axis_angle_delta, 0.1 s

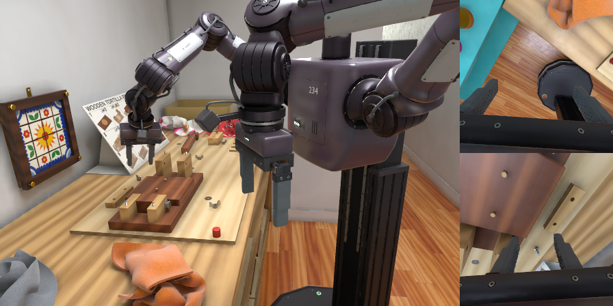R 567 -220 956, 10 -32 -94, 99 2 10, 50. L 413 308 1037, 0 0 -100, 0 -100 0, 110. Base. Camera 614 734 1279, -31 -89 -32, -94 34 -4

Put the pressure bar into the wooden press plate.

right position: 3.2 -1.0 -1.0; rotation: 0.55 0.03 -0.84 15.5
left position: 0.0 0.0 0.0
base: 0.0 0.0 0.0
